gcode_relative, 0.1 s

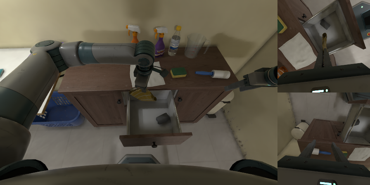R 486 -488 940, 36 6 -93, -2 100 6, 70. L 505 -31 908, 12 -3 -99, -95 30 -12, 3. Base. Head 0 56. Camera 126 -2 1444, 56 0 -83, 0 -100 0

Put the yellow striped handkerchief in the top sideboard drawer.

T2 G91 G1 X0.2 Y0.3 Z-7.3 A0.0 B0.0 C0.0 S0.0
